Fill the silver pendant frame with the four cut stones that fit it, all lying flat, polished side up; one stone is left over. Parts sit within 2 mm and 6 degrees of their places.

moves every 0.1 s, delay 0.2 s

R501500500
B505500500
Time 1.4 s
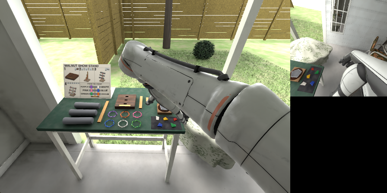C535 R523591364494591540596516478136t521485675i530648677m506649678r482650673l460647646e543533251

B517501500
R501500501 B533503500
B545504500
B551504499
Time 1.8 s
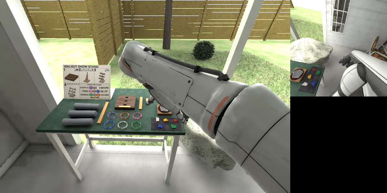C535 R523591364494591541596516478136t521485675i530648677m506649678r482650673l460647646e543533252

B550503499
B543502500
B529502500
B514501500
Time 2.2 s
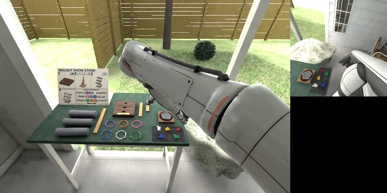C535 R523592364494592540596516478136t521485675i530648677m506649678r482650673l460647646e543533250

hold
hold
hold
hold
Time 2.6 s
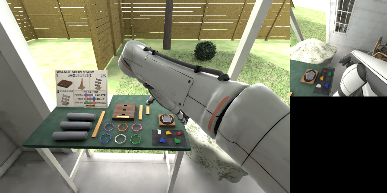C535 R523591364494591540596516478136t521485675i530648677m506649678r482650673l460647646e543533251

hold
hold
hold
R501503500e500504500
R501511500e500511500
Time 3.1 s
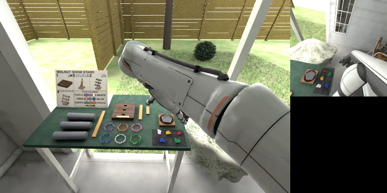C535 R523591364494591540596516478136t521485675i530648677m506649678r482650673l460647646e543533251

R501519499e500518500
R501524499e500521500
R500525500e500521500
R500522500e500520500
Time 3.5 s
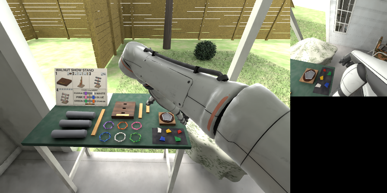C535 R523593364494591540596516478136t521485675i530648677m506649678r482650673l460647646e543533251

R501519499e500520500
R501518499e500520500
R501519500e500520500
R501516500e500520500
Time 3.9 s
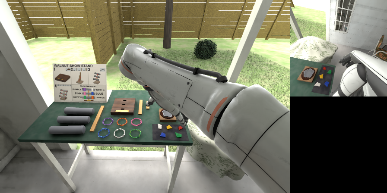C535 R523593364494591540596516478136t521485675i530648677m506649678r482650673l460647646e543533251

R501508499e500515500
hold
hold
hold
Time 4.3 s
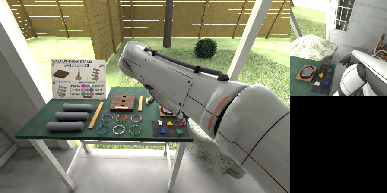C535 R523591364494591540596516478136t521485675i530648677m506649678r482650673l460647646e543533251

hold
hold
Ri499500500m500496500
Ri497500500m500472496r500482502l500495503
Ri494500500m501433475r500445491l503462510
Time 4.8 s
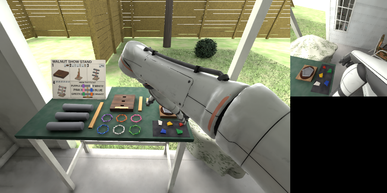C535 R523591364494591540596516478136t521485675i530648677m506648678r482650673l460647646e543533251

Ri493500499m502422441r502414454l509421491
Rm503446436r504429429l510416450
Rm502480455r502468437l506450434
Rm501497483r501494470l501488450
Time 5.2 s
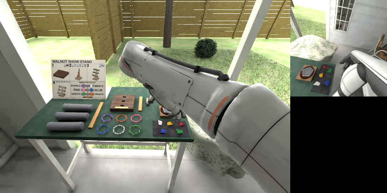C535 R523591364494591540596516478099t521484675i523644678m508565623r484562630l468567636e543533251

Rm500500495r501499493l500501483
R501500500t500501500i500501500r501500494l501502493
R500501502498500500500t500506501i500495500l501501497
R498503505495501500500t500511501i500490500
